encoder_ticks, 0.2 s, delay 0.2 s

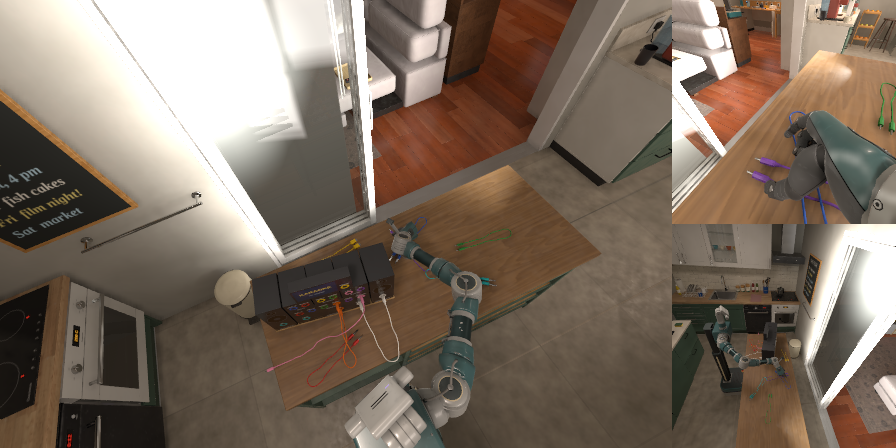R joints 78 48 -96 66 -143 59 -46, 734 -412 905, 55 9 -83, 16 -99 0, 49, tips 15 3 124, 15 91 125, 7 44 74, -10 40 66, -21 39 60. Torso joints 709. Base. Camera 91 9 2213, 53 -10 -84, -39 -91 -14
2932,2590,957,2794,418,2715,1522,49,15,3,124,15,91,125,7,44,74,-10,40,66,-21,39,60,709,0,0,2048

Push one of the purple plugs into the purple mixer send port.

2915,2579,955,2773,409,2698,1533,49,14,3,124,15,91,125,7,44,73,-10,40,65,-21,39,60,709,0,0,2048
